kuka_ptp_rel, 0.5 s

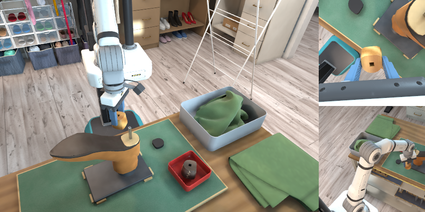R joints 8 27 105 0 48 -60, 571 -70 152, 0 0 -100, 79 -62 1, 46. Torso joints 471. Camera 1139 -157 679, -70 30 -64, 37 93 3

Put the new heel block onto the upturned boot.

PTP_REL {A1 -0.37, A2 -2.03, A3 -6.84, A4 0.04, A5 8.75, A6 45.50}
GRIP(30.1)
